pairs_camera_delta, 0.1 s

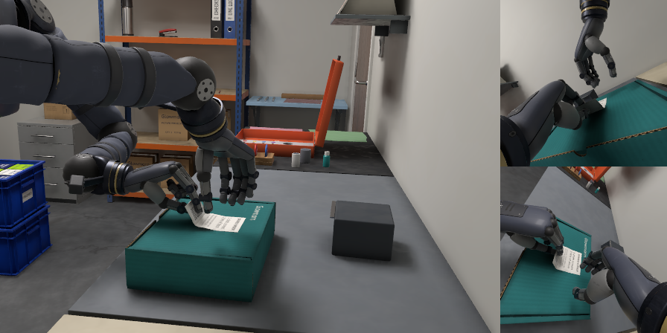R -53 56 809, -3 98 21, 47 -17 87, 42, tips 15 18 124, 21 75 126, 4 75 125, -13 76 122, -27 79 110. L -102 78 886, 71 70 3, -70 70 15, 0, tips 16 -45 121, 17 -53 124, 6 -45 63, -10 -43 56, -22 -42 51. Base. Camera 386, 3 -97 -24

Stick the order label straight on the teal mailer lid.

R: position x=+9 y=+13 z=+25 rotation rx=-0.8 ry=-6.3 rz=-1.7 grip=-6 thumb thumb_x=+0 thumb_y=+6 thumb_z=-1 index index_x=+0 index_y=-4 index_z=-1 middle middle_x=+0 middle_y=-2 middle_z=-1 ring ring_x=+0 ring_y=+0 ring_z=+0 little little_x=+0 little_y=-1 little_z=+0 | L: position x=+0 y=+0 z=+0 thumb thumb_x=+4 thumb_y=-24 thumb_z=-13 index index_x=+8 index_y=+36 index_z=-25 middle middle_x=+0 middle_y=+0 middle_z=+1 ring ring_x=+0 ring_y=+0 ring_z=+0 little little_x=+1 little_y=+0 little_z=+0 | base forward=+0 left=+0 turn_left=+0.0
